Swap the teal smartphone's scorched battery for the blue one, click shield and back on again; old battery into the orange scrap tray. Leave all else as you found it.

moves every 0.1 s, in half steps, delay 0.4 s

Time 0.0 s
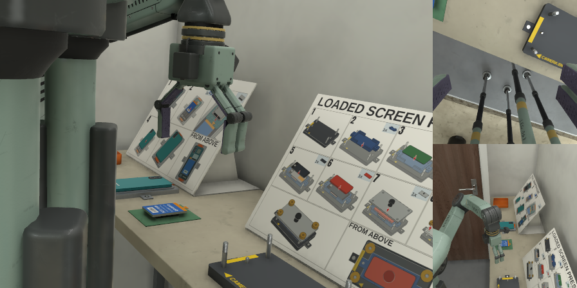C511 R495538425501600500581499441120e419510462

hold
B504502500
B516506500
B531512500
B544518500
B551521499
B553521499
B548519499
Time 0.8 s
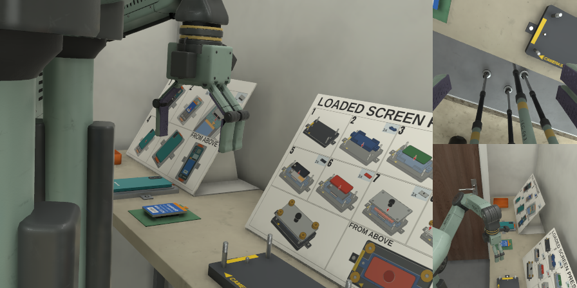C511 R492537430501600501581500441120e416510467

B537515500
B522509500
B508503500
hold
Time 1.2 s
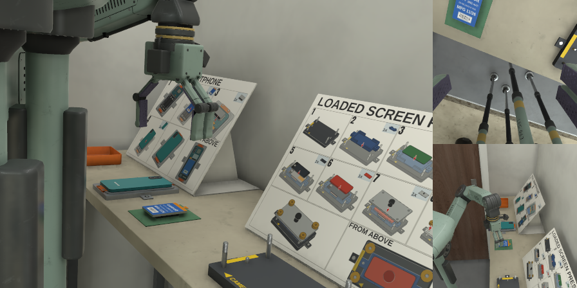C511 R480538450501600500581499441120e405510487

hold
hold
hold
hold
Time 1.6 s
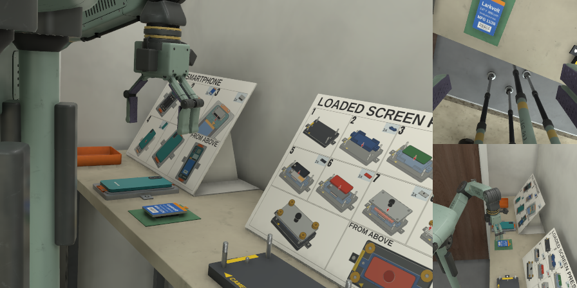C511 R477538455501600500581499441120e402511493

R495508522501502498464
R490516549504506497500e463514501
R483526575507510495500e443516497
R480530589511516492500e429514489
R479534600514520491500e424522489
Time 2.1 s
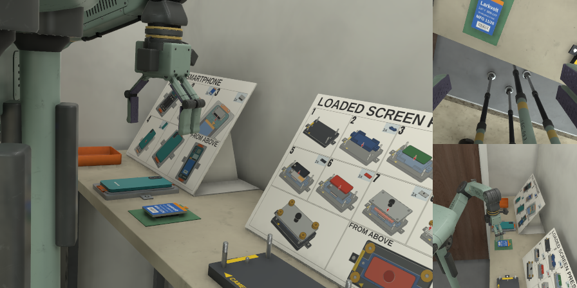C511 R477538455501600500581499441120e401511493

R478534601515522490500e425520483
R478534601517522489500e428524482
R476536605519522490500e434538488
R476534605519522490500
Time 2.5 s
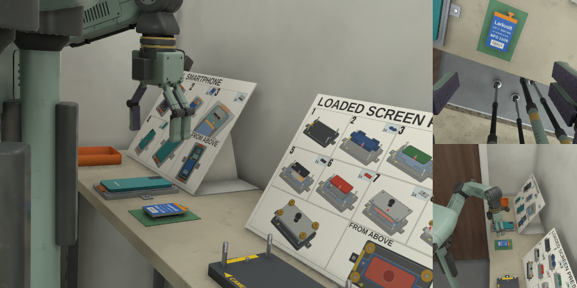C511 R474543471506600505575499434097e388515491

R477534603518522492500
R479532595516518495500
R482530585514514496500
R487524568509510496500
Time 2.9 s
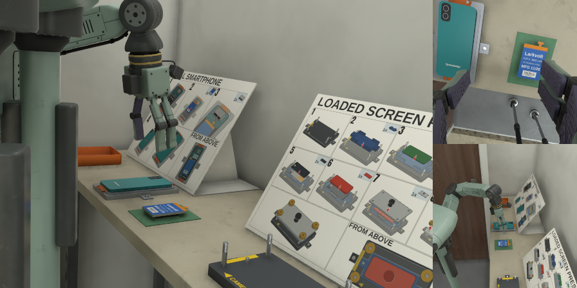C511 R469551495515598516562503422084e375523489

R490516549506506497500
R497506523
hold
hold
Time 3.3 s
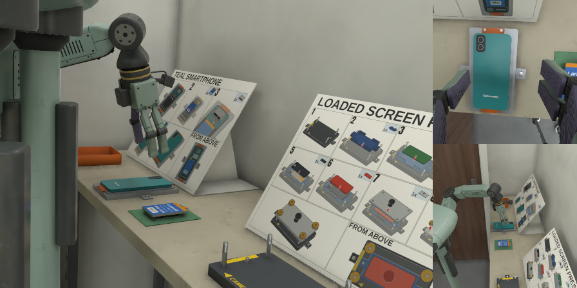C511 R465558512521595522554507416084e369531489

R500500500
R498504499
R493520496494500506500
R486538492486500513500
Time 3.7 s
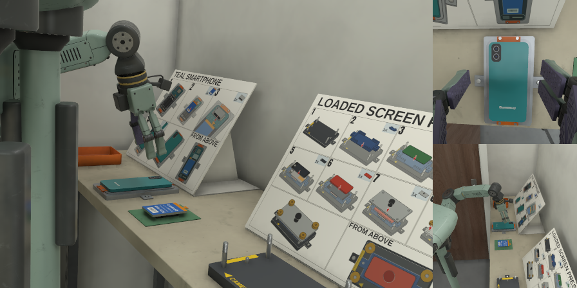C511 R465558515522595523553508415084e368532488

R482552491478500520500
R481556490473498524500e521480507
R485556490474498523500e521478507
R489552494479500518500e522474505
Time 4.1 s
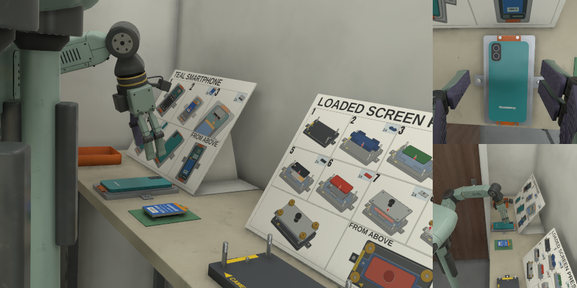C511 R464561515519596521552508415084e369533489

R496544498487500511500e514482503
R498532499e503488499
R500516500e496496498
hold
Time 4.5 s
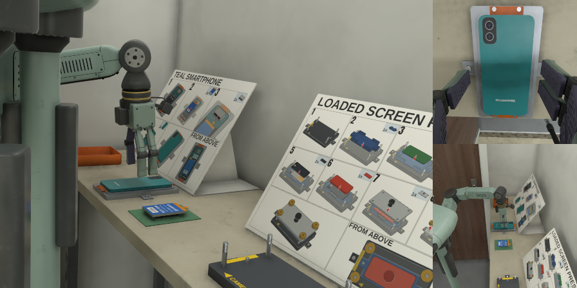C511 R461572513504600504553501415084e373530490

hold
hold
hold
R500500500500500500478
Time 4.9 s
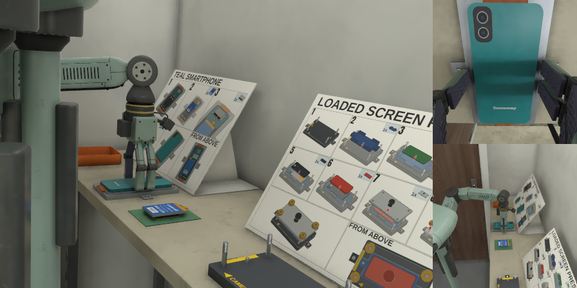C511 R460578513500600500553500415084e373528490

hold
hold
hold
hold
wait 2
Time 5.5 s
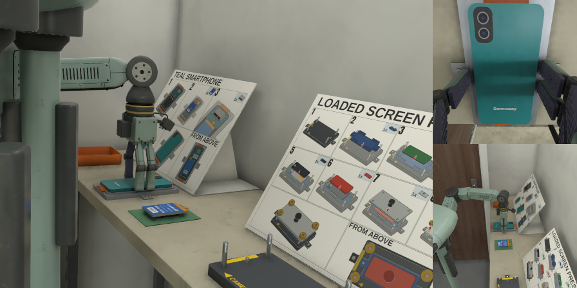C511 R460578513500600500553500415076e373528490

hold
hold
hold
R500496500
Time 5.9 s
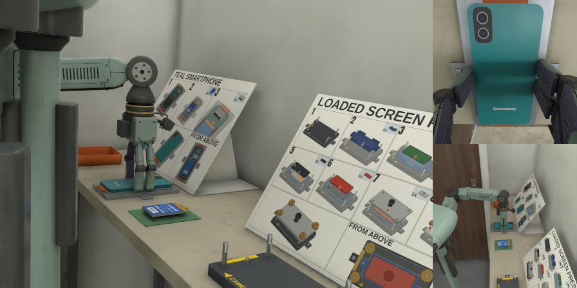C511 R460578513500600500552500415072e373528490

R500492500
R500486500
R500484500
R500484500
R500484500
R500490500
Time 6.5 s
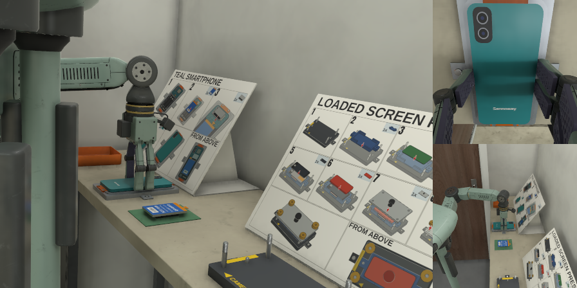C511 R460577513500600500553500415072e374527490

R500496500
hold
hold
R495480504504500497500
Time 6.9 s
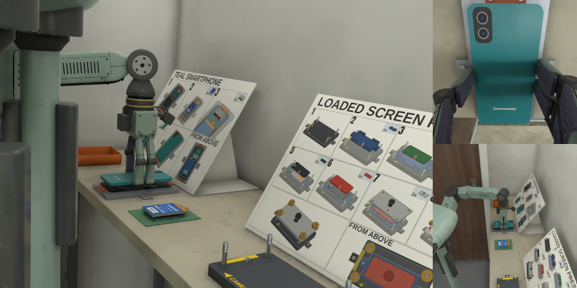C511 R460574513500600500553500415072e374526490

R491462513507500495500
R475456534515500490500
R461464556519500485500
R449476575519500485500
R444490584516500488500
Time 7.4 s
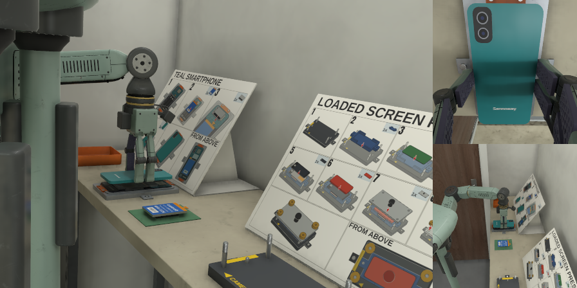C511 R460571514501600502552501415072e372524489

R446508584503500499500
R453522579490500510500
R465538565483500516500
R476550544484500514500
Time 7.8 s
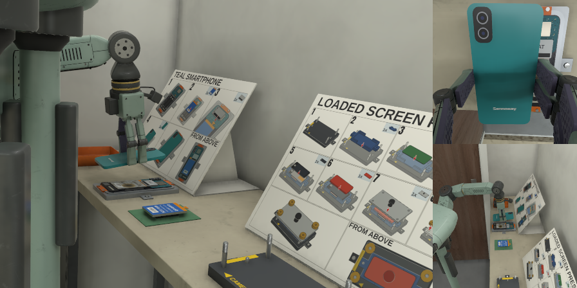C511 R451564526511599513553506415072e363526484

R486556526487500511500
R495552513491500509500
R500542504
R500530500
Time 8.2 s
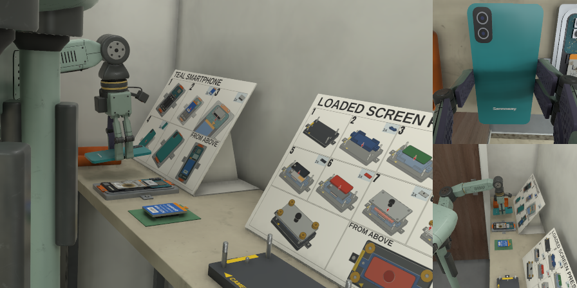C511 R443570541505600506552502415072e368529487

R500516500
R500508500500500500512
hold
hold
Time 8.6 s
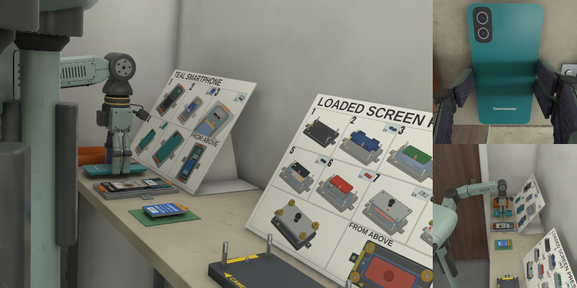C511 R442580544500600500552500415072e370532489

R500500500
hold
hold
R501480498503500499500
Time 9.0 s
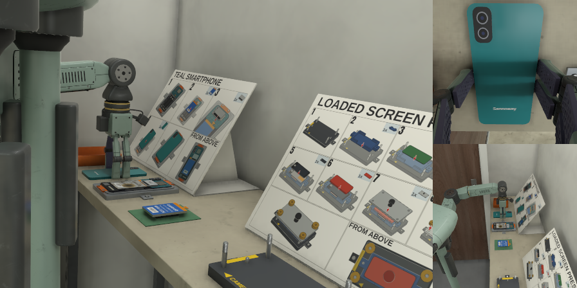C511 R442581544500600500552500415083e370533489

R504458493505500496500
R517438477512500490500
R533436459519500485464e469484477
R552454441523500483500e468494479
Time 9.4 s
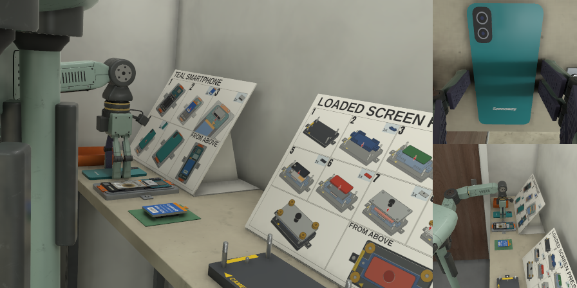C511 R442580544500600501552500415084e370532489

R565476428519500485500e482498488
R572492425503500495500
R572500429486500509500
R564510439478500516500
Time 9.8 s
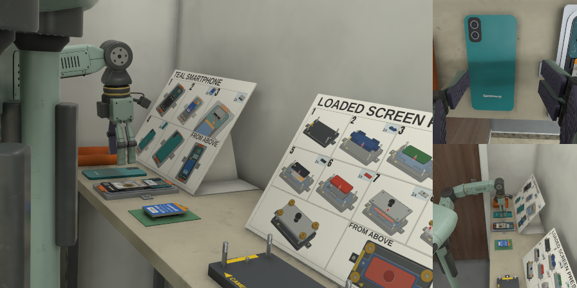C511 R448569536510599513553506415080e365528485

R558518447478500516500
R539528464484500512500
R527536476489502508500
R513536489494500503500
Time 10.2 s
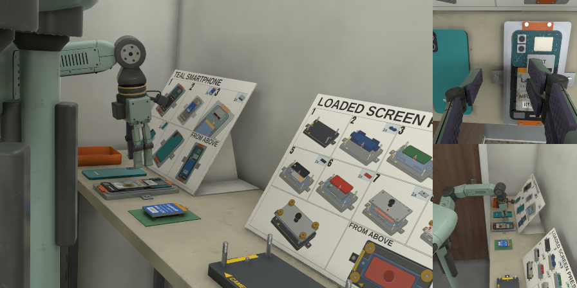C511 R462568521507599509552504415048e373525489

R504528497497500501500
R500516500
hold
hold
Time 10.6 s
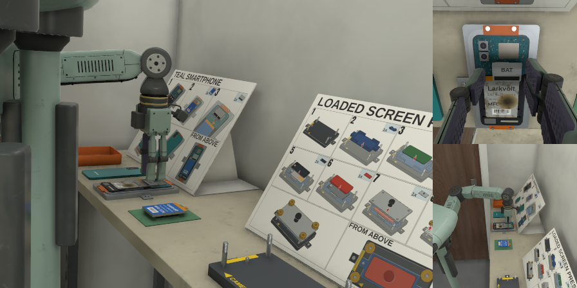C511 R468575515500600501552500415048e381526493

hold
R500500500500500500482
hold
hold
hold
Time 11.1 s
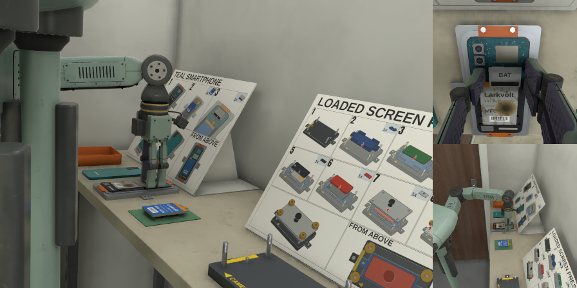C511 R468577515500600500552500415048e381527493

hold
hold
hold
hold
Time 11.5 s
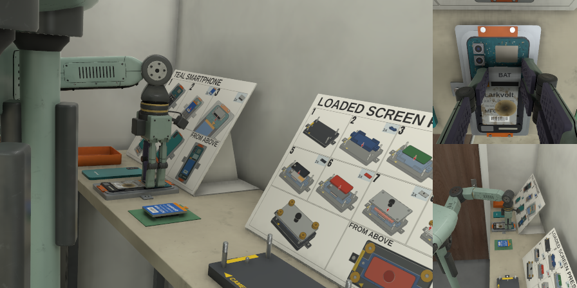C511 R468577515500600500552500415040e381527493

R500498500
R500494500
R499488502
R500484500
R500486500
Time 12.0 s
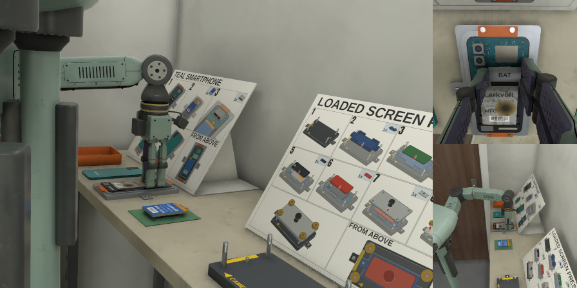C511 R468577515500600500552500415039e381527493

R500484500
R500484500
hold
hold
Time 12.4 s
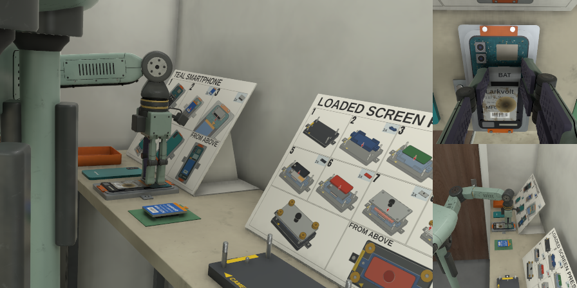C511 R468574515500600500552500415039e381526493

hold
R508488489502500496500
R519474474506500492500
R534474453514500487500
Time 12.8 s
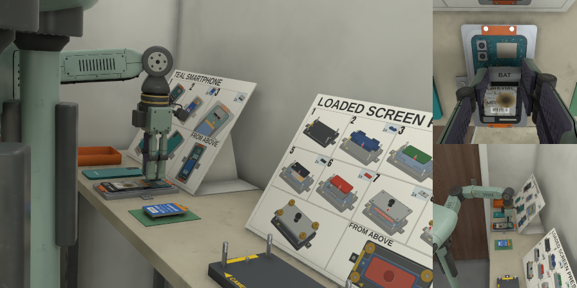C511 R468572515500600500552500415039e382525493

R552484437517500482500
R567496434
R575504440499502497500
R574520463491502509500
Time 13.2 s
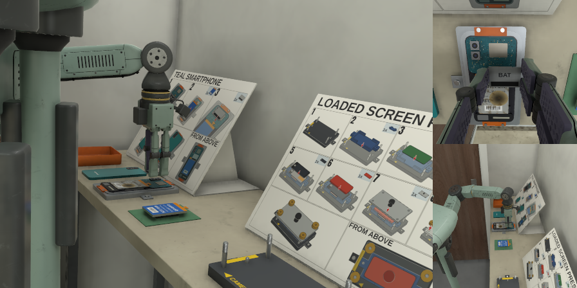C511 R472568510505600505552502415039e381523492

R565534485486500513500
R543542500486500513500
R523544503491500509500
R509540505495500504500
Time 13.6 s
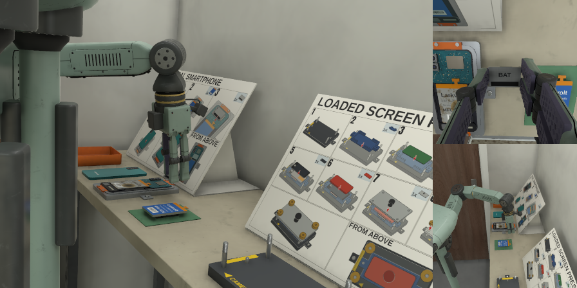C511 R486569498508599507552502414039e392520494

R502530501e505524507
R500518500e500516504
R500510500500500500510
R500504500500500500509
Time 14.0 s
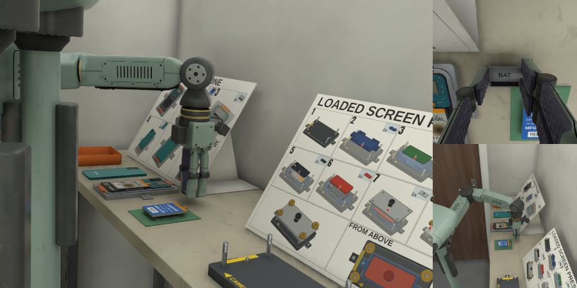C511 R492579499500600500552500414039e402523497

hold
hold
hold
hold
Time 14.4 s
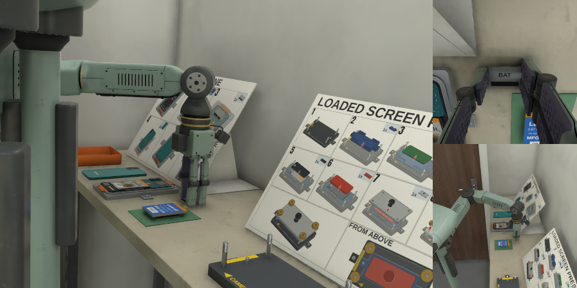C511 R492580499500600500552500414044e402525498

hold
R498478499503500499500
R493454496505500496500
R469440486511500488500
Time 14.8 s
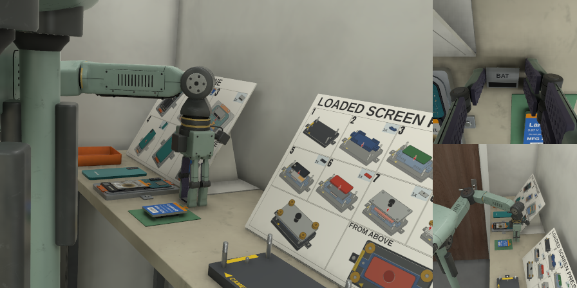C511 R492581499500600500552500414048e402525498

R441442480517500482509
R414460488519500481500
R400480505516498483500
R396496529505500496500
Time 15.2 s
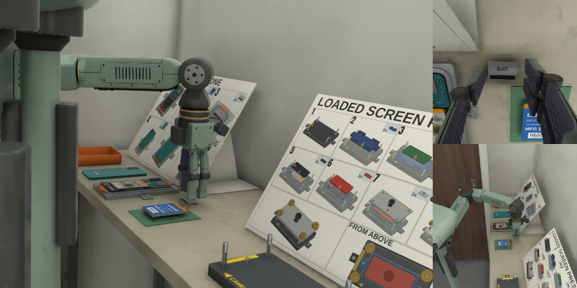C511 R490573497504600504552501414048e397522496

R406502549490500510500
R426512558482500517500e479518493
R440522557481500519500e496518503
R459534544484500517500e507516508
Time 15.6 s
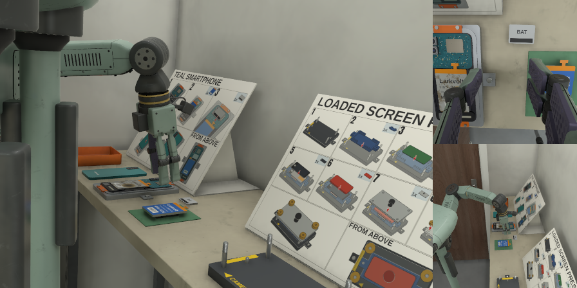C511 R470567498515598514552504415057e372522488

R476542528489500512500e509514509
R491540513e507516508
R497532505498500504500
R500516500
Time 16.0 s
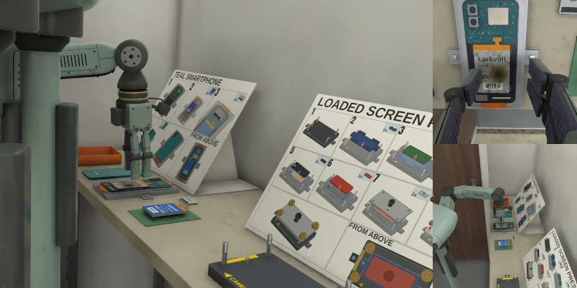C511 R457572510502600501552500414057e369526487

R500506500
hold
hold
R500502500500500500490
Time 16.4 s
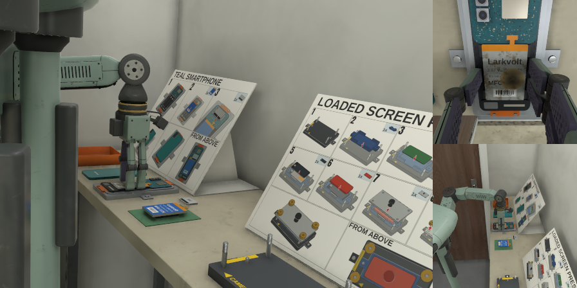C511 R457578511500600500552500415057e370528488

hold
hold
hold
hold
hold
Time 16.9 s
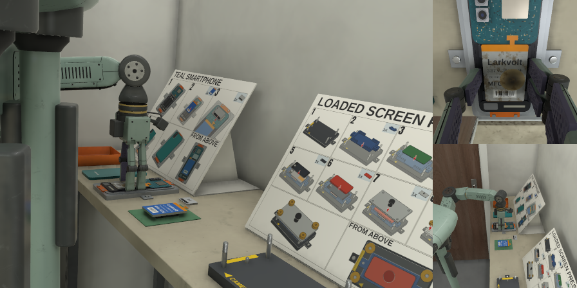C511 R457578511500600500552500414054e370528488

R499494502
R499480502
R495458509505500496500
R484440521511500492500
R469442540517500489500
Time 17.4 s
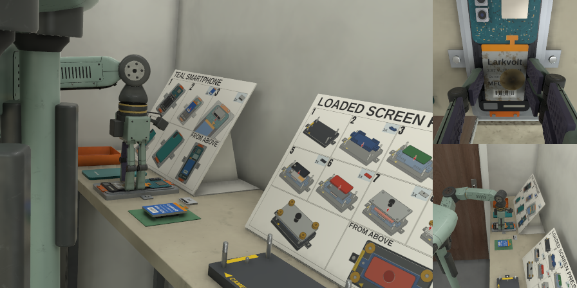C511 R457578511500600500552500415051e370528488

R455458562521502486500
R447478578525502484500
R443490585526502482500
R441496589522502484500
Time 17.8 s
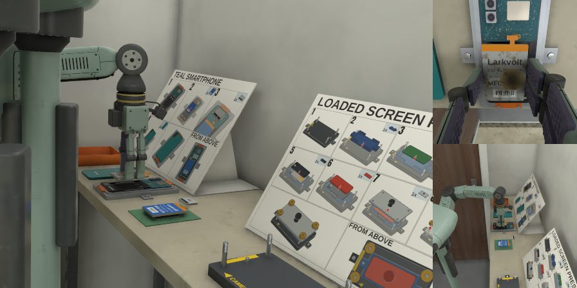C511 R455568514504600505552502415051e366525485

R441500589516502491500
R441500589512502495500
R444500588508502498500
R442500592505502498500
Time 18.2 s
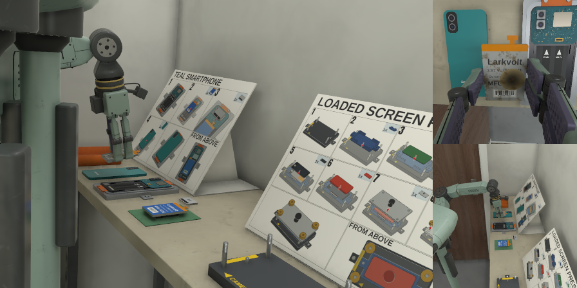C511 R444564530516596521551510415051e355530479

R443500590505502498500e508518511
R448498585
R452500577503502499500
R462500563
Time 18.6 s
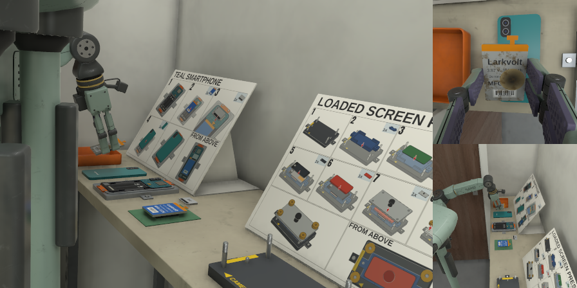C511 R431564551520594527550514415051e353534478

R471498546503500499500
R483498527
hold
R501500503
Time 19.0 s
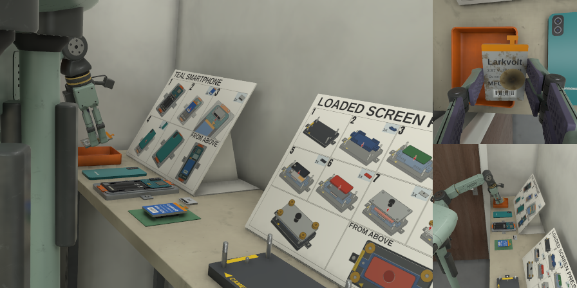C511 R421564566522594528549514414051e356536481

hold
hold
hold
hold
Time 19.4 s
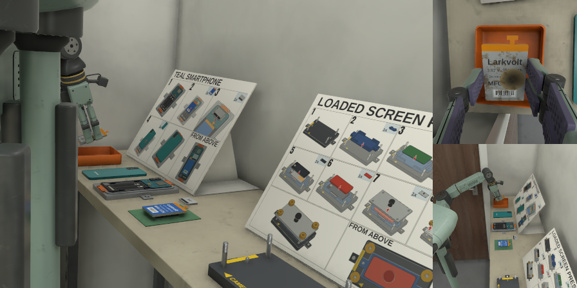C511 R418564571522593529549515414051e357536482

R503500499
hold
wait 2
R505510503496500512500
R510520507493500521500
